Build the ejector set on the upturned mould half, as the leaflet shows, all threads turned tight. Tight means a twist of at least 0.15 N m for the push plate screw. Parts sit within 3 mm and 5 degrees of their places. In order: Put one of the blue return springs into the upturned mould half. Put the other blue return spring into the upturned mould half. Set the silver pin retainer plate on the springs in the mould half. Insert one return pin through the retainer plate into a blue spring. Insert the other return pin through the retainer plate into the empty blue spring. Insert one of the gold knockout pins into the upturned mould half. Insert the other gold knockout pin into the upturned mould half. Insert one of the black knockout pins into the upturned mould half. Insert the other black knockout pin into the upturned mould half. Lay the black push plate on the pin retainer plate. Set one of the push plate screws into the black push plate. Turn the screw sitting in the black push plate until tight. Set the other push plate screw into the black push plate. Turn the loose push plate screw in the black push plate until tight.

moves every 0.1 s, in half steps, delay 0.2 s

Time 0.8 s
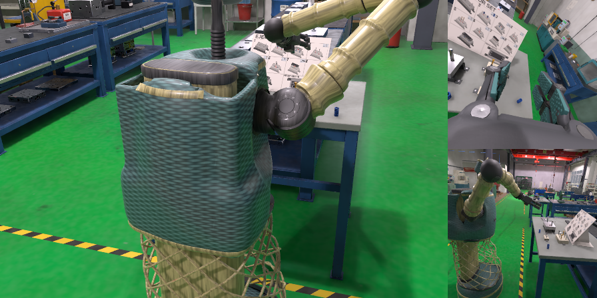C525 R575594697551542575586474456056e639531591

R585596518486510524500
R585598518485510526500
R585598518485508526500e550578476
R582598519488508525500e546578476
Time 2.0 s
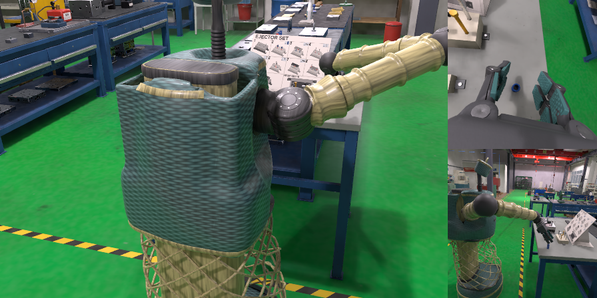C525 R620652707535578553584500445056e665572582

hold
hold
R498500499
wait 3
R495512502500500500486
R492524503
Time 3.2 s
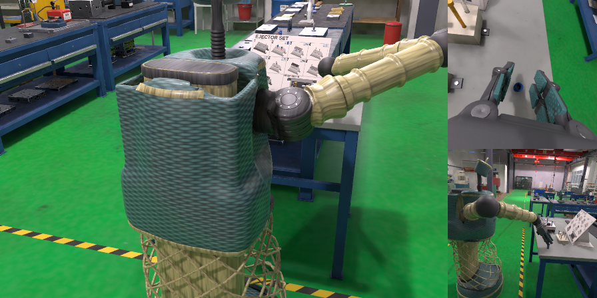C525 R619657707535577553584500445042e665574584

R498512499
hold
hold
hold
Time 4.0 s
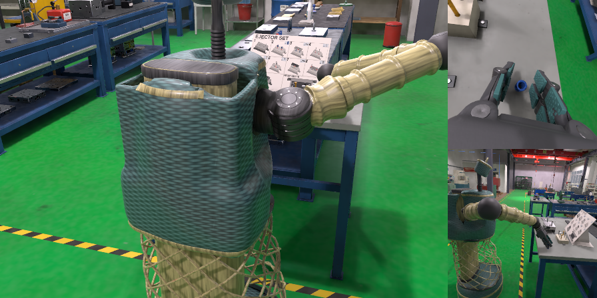C525 R619662707535577553584500445036e666576586

hold
hold
hold
R498500499500500500490
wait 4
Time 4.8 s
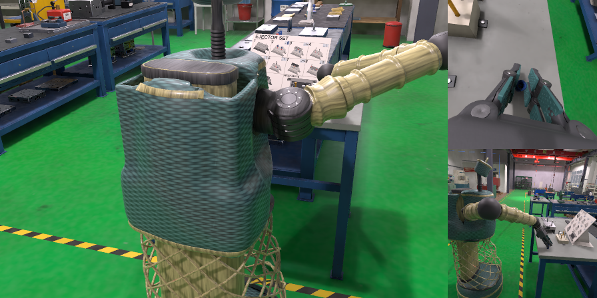C525 R619662707535577553584500445019e666576586

hold
hold
R500484500
R499466502
R499442502
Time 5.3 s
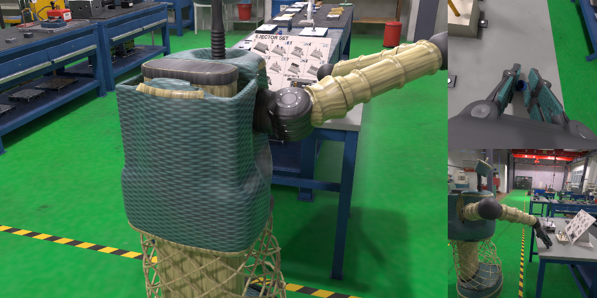C525 R619662707535578553584500445019e666576586

R499420502
R498402499e495466475
R498392499
R500400500
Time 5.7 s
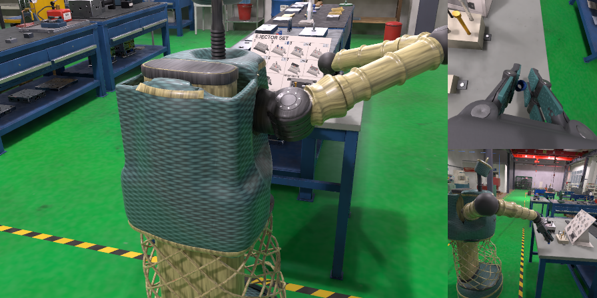C525 R619648707535577553584500445019e665571583

R499416502
R499440502
R499462502
R500482500
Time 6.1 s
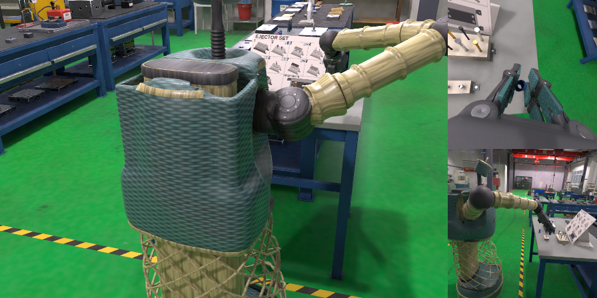C525 R619628707534578553584500445019e663563578

hold
hold
hold
B500500499
B500500494
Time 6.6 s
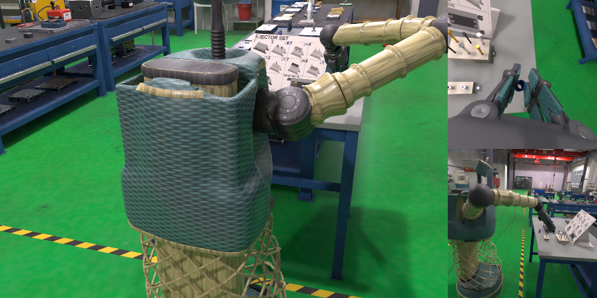C525 R619625707535577553584500445019e663561577

B500500488
B500500481
B500500475
R501500498 B500500469
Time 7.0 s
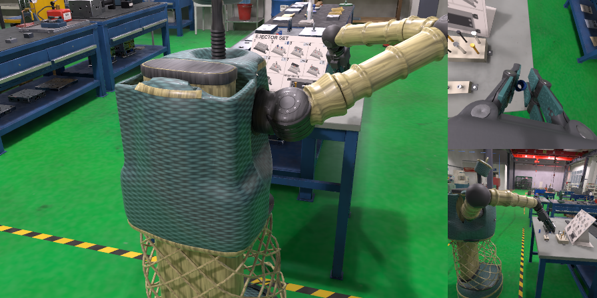C525 R622625704536577552582500443019e663561574

B500500464
B500500457
B500500452
R501498498 B500500447
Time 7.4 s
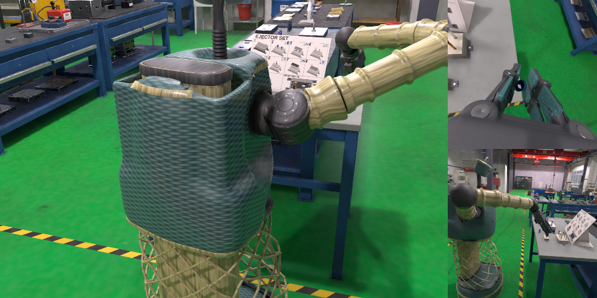C525 R636625690541577548576500435019e663561557

B500500442
B500500438
B500500434
B500500429
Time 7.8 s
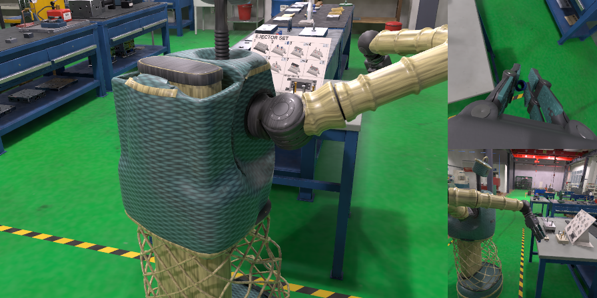C525 R656625663548577541565500424019e661562529

R498498499500502500500 B500500426
B500500423
B500500421
B500500419
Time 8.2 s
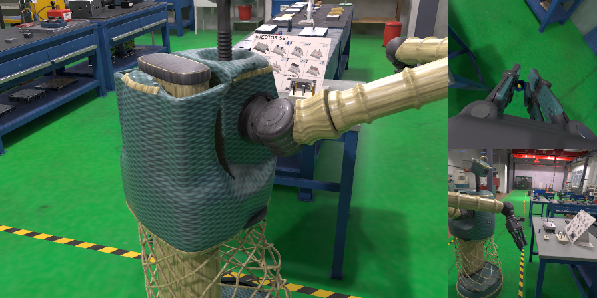C525 R676625618557578527543500410019e646561484

B500500417
B500500416
R498498499 B500500416
B500500414
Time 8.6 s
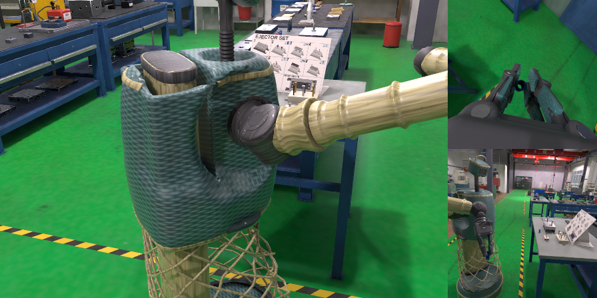C525 R685625576562578514522500403019e629561456

B500500415
B500500416
B500500417
B500500419
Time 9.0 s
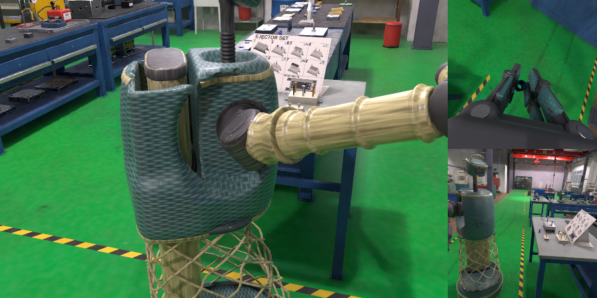C525 R681625518563578496494500400019e589562416

B500500422
B500500425
B500500427
B500500431
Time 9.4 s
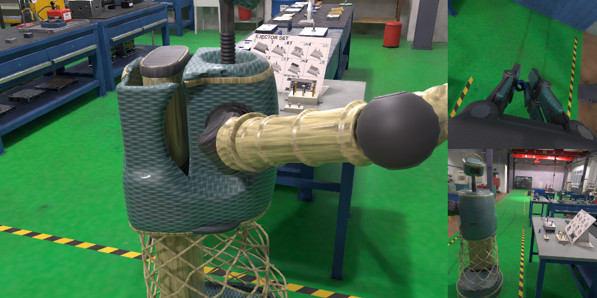C525 R668625479561578483473500404019e561562400

R501500503 B500500435
B500500439
B500500444
B500500449
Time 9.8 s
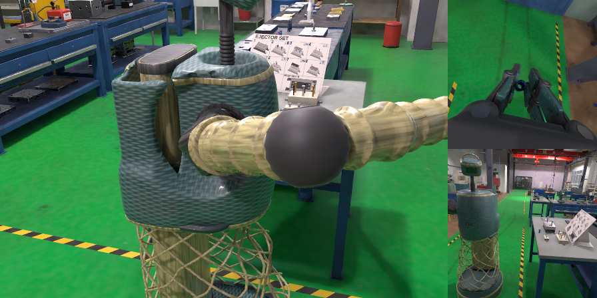C525 R647625443556578471453500411019e526561388

R501498503 B500500454
B500500460
B500500466
R503500504 B500500471
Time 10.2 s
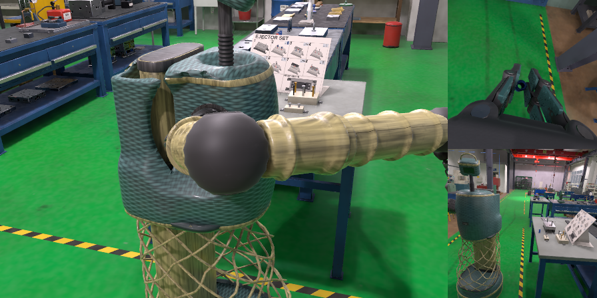C525 R628625421551577463441500419019e498561384

B500500478
B500500484
R503500504 B500500490
hold
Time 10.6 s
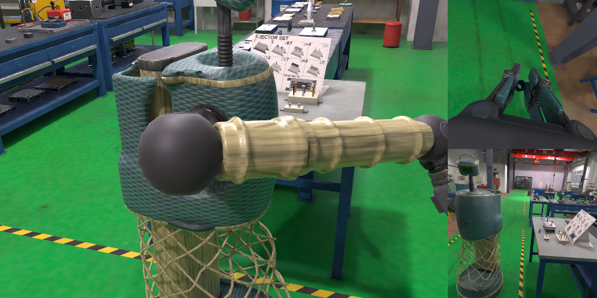C525 R617625410548577459434500424019e483561384

B497500500
R500498500500498500500 B492500501
B486500501
B481500500
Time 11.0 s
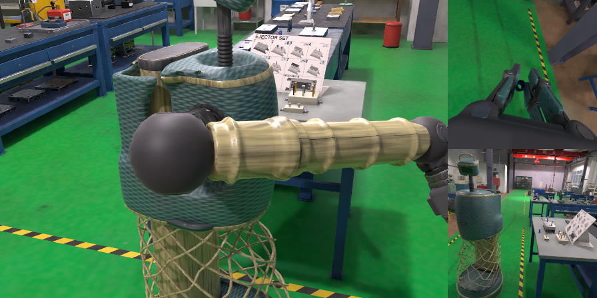C525 R614625410547578458434500425019e479561385

B476500500
R501500503 B470500500
B465500501
B460500500
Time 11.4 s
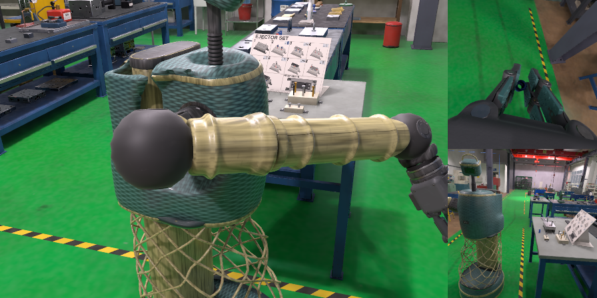C525 R607625414548578459434500425019e473561389

B456500500
B451500500
B448500501
B444500500
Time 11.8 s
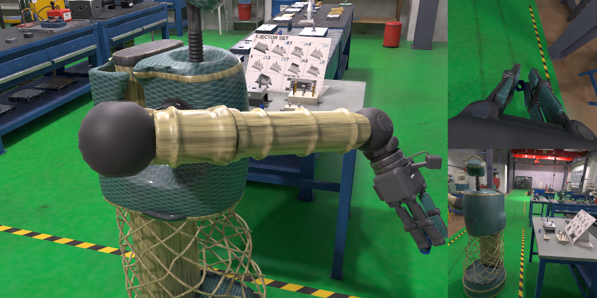C525 R592625424548578459434500425019e459561398

B440500500
B437500500
B434500501
B431500501
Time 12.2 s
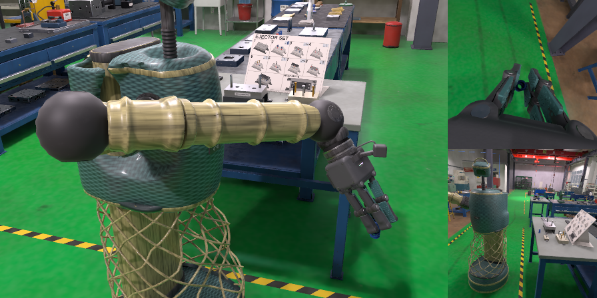C525 R568625440548578459434500425019e433561415

B430500500
B429500500
B427500500
B426500500
